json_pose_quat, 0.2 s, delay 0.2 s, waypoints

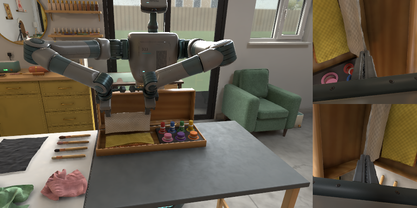R 336 -280 152, -58 -1 -82, 82 0 -58, 2. L 333 -71 152, -58 -1 -82, -82 -1 58, 2. Base. Camera 1376 -188 600, -92 15 -36, 15 99 1
{"right": {"position": [0.336, -0.280, 0.152], "rotation": [0.212, -0.672, -0.676, 0.215], "gripper": 0.002}, "left": {"position": [0.333, -0.071, 0.152], "rotation": [0.216, 0.678, -0.670, -0.213], "gripper": 0.002}, "base": [0.000, 0.000, 0.000]}

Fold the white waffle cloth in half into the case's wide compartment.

{"right": {"position": [0.342, -0.280, 0.135], "rotation": [0.207, -0.671, -0.680, 0.212], "gripper": 0.000}, "left": {"position": [0.340, -0.072, 0.135], "rotation": [0.210, 0.680, -0.671, -0.210], "gripper": 0.000}, "base": [0.000, 0.001, 0.000]}
